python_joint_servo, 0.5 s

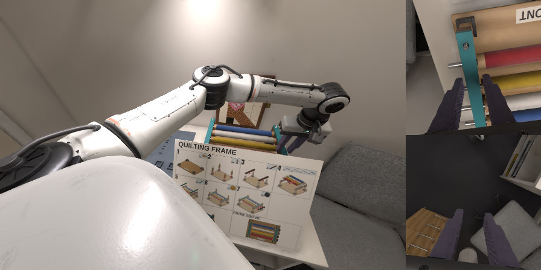R joints 134 78 -101 118 -65 113 -97, 320 -361 323, 0 0 -100, 61 79 0, 34. L joints 96 14 -101 61 85 -83 84, 630 135 153, 21 15 -97, -59 81 0, 32. Torso joints 393. Base. Head 49 40. Camera 126 64 551, 50 58 -64, 75 -66 0
right.servo_j([2.340, 1.356, -1.757, 2.062, -1.140, 1.980, -1.697])
right.gripper.move(0.034)
left.servo_j([1.678, 0.245, -1.758, 1.067, 1.477, -1.448, 1.464])
left.gripper.move(0.032)
torso.move(0.393)
base.move(0.000, 0.000, 0.000)
head.move(0.851, 0.700)

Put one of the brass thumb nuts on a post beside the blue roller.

right.servo_j([2.339, 1.357, -1.758, 2.063, -1.141, 1.978, -1.698])
left.servo_j([1.793, 0.500, -1.736, 1.388, 1.532, -1.539, 1.564])
left.gripper.move(0.044)
